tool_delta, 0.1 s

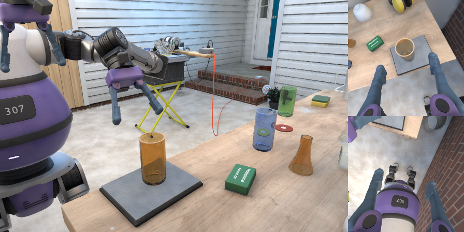R -316 80 557, 0 100 0, -76 0 -64, 100. L -91 209 567, 37 76 -53, -82 0 -57, 100. Camera 1258, -1 36 93, 100 2 0

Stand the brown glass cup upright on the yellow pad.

R500500500 L500500504500500500500
